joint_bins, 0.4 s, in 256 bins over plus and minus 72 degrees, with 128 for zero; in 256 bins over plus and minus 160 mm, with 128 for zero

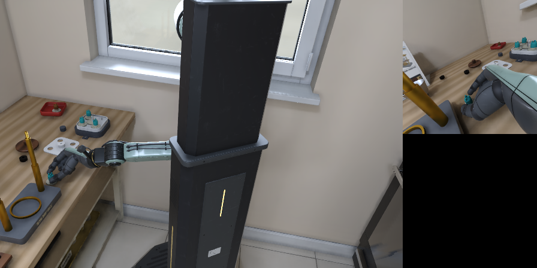R joints -73 -18 106 -35 -32 107, 258 444 32, -7 81 -59, 100 9 0, 16, tips 20 32 149, 20 81 150, 8 52 89, -14 48 79. Torso joints 686. Base. Camera -738 393 841, 73 -39 -56, -43 -90 8

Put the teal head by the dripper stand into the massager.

128 128 128 129 128 127 11 128 135 128 129 123 128 128 128 128 128 128 128 128 128 128 128
